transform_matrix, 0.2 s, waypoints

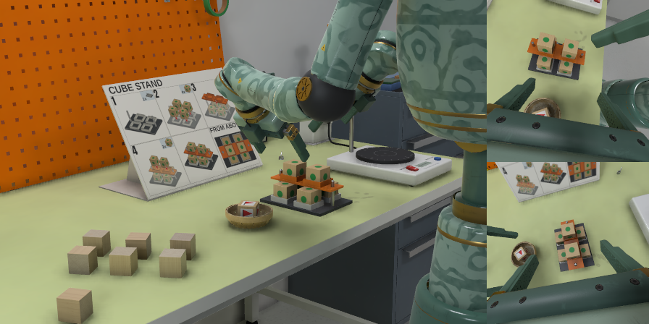R 408 -18 203, 64 9 -76, 13 -99 0, 110. L 418 122 158, 7 -61 -79, -99 -12 1, 110. Base. Camera -677 1153 523, 74 -62 -25, -65 -76 -2
right matrix: 0.758 0.127 0.639 0.408 0.095 -0.992 0.085 -0.018 0.645 -0.004 -0.764 0.203; gripper: 0.110
left matrix: 0.097 -0.993 0.069 0.418 -0.781 -0.119 -0.614 0.122 0.617 0.005 -0.787 0.158; gripper: 0.110
base: 0.000 0.000 0.000

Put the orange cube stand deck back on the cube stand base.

right matrix: 0.759 0.125 0.639 0.406 0.095 -0.992 0.081 -0.018 0.644 -0.001 -0.765 0.206
left matrix: 0.097 -0.993 0.069 0.418 -0.781 -0.119 -0.613 0.122 0.617 0.005 -0.787 0.158
